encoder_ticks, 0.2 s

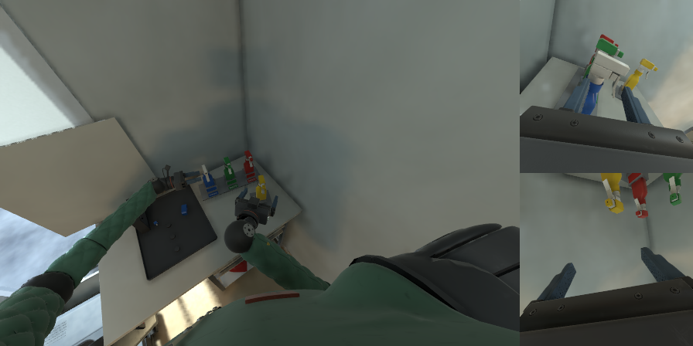R joints -7 13 -43 140 -63 -96 54, 491 -130 348, 77 -52 -36, 56 83 0, 110. L joints 35 35 -52 72 142 -57 91, 822 125 175, 10 -99 -7, -97 -12 23, 54. Torso joints 945. Base. Camera 136 -19 901, 63 -19 -75, -29 -96 0
1973,2196,1554,3638,1333,957,2665,110,2444,2441,1459,2871,3664,1403,3080,54,945,0,0,2048

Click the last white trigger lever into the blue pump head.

1973,2196,1553,3638,1332,957,2665,110,2438,2418,1481,2860,3659,1402,3020,78,945,0,0,2048
